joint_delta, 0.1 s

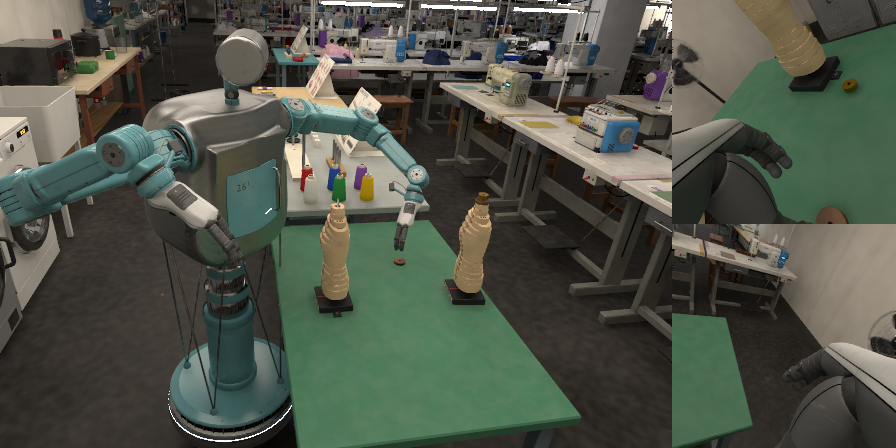R joints 141 95 -104 114 -81 77 -151, 418 -401 423, 0 31 -95, 100 0 0, 96, tips 15 -11 123, 21 103 125, 4 104 125. L joints 65 72 -84 84 124 -52 -81, 429 386 91, -3 -1 -100, -32 95 0, 59, tips 15 -10 124, 24 -84 126, 6 -84 125. Torso joints 297. Base. Camera 1009 -907 866, -48 75 -46, 83 56 4

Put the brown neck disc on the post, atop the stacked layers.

Rt500499500i500501500m500500500 L450493503475522564469500t500500500i500500500m500500500 B500500500
